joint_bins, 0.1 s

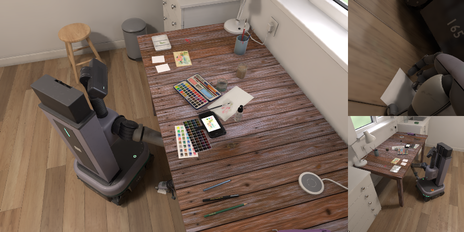R joints 55 56 3 75 -136 50 -35, 37 -368 4, -2 7 -100, -30 95 7, 36, tips 13 6 94, 12 73 95, 5 37 62, -8 34 55. Torso joints 178. Camera -445 -796 1635, 53 34 -78, 52 -85 -2

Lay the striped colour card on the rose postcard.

131 130 128 132 130 121 125 115 128 128 128 128 128 128 128 128 128 128 128 128 128
